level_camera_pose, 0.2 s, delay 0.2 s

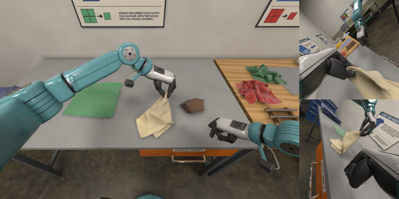R 252 477 229, -15 98 14, -70 -21 69, 0, tips 21 44 80, 17 47 124, 6 44 74. L 70 380 363, 21 98 0, -98 21 0, 0, tips 15 -36 126, 22 -51 126, 4 -50 126. Base. Head 0 49. Camera 1399, 0 75 66, 100 0 0
R563619307485598514430479569000t500500500i500500500m500500500 L518595341521598500402521500000t500500500i500500500m500500500 B500500500 E500500

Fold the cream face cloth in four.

Rt500501500i500501500 L513585340521598500402521500000t506455476i496528484m501515492
